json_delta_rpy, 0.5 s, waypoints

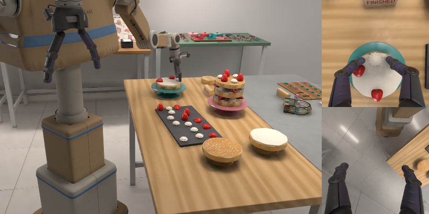R 366 -249 1301, 0 0 -100, 0 100 0, 126, tips 0 -74 146, 0 74 147. L 16 771 956, 13 14 -98, 73 -68 0, 50, tips 0 33 146, 0 -33 147. Base. Camera 960 -708 1522, -54 74 -40, 80 59 3

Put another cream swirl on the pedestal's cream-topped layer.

{"right": {"position": {"x": 0.1, "y": -0.1, "z": -0.1}, "index": {"index_x": 0.0, "index_y": -0.1, "index_z": 0.0}}, "left": {"position": {"x": 21.2, "y": -39.8, "z": 46.4}, "rotation": {"roll": 3.5, "pitch": 1.2, "yaw": -4.9}, "thumb": {"thumb_x": 0.0, "thumb_y": -0.1, "thumb_z": 0.0}, "index": {"index_x": 0.0, "index_y": -0.2, "index_z": 0.0}}, "base": {"forward": 0.1, "left": -0.1, "turn_left": 0.0}}
